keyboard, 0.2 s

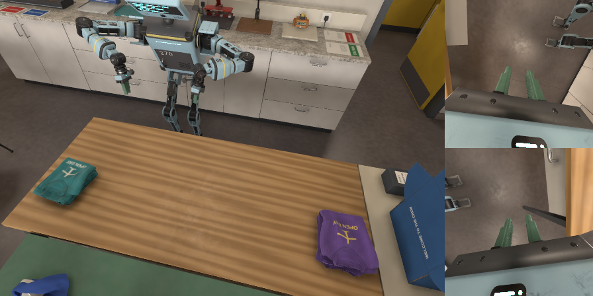R -592 981 1364, 11 95 -29, -20 -27 -94, 27. L -134 969 1286, -14 99 2, 22 1 98, 30. Base. Camera 1865, 3 74 67, 100 -4 0

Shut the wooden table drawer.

R> a1 s1
